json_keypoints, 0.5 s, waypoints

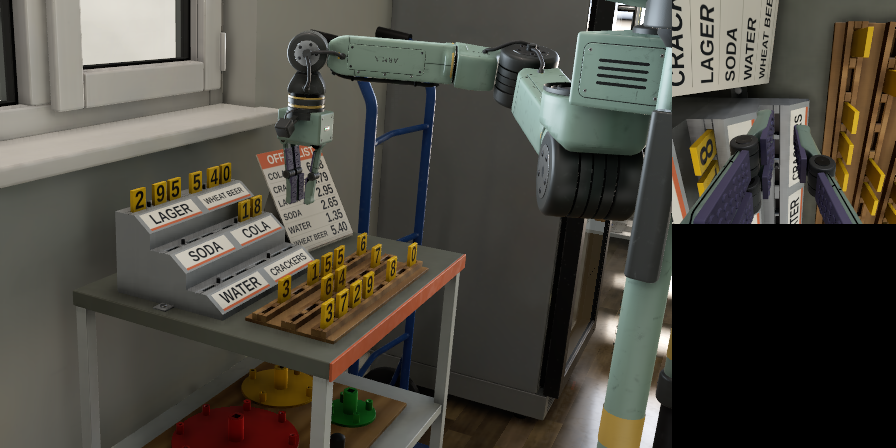R 760 -100 133, 1 0 -100, -99 -17 -1, 16. Base. Camera -98 968 485, 57 -77 -28, -80 -60 5
{"arm": {"points": [759.3, -100.6, 252.6, 777.8, -97.3, 132.7, 742.3, -103.5, 132.5]}, "base": [0.0, 0.0, 0.000]}

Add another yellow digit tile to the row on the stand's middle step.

{"arm": {"points": [687.2, -187.3, 202.9, 705.0, -183.9, 82.9, 669.5, -190.0, 82.9]}}
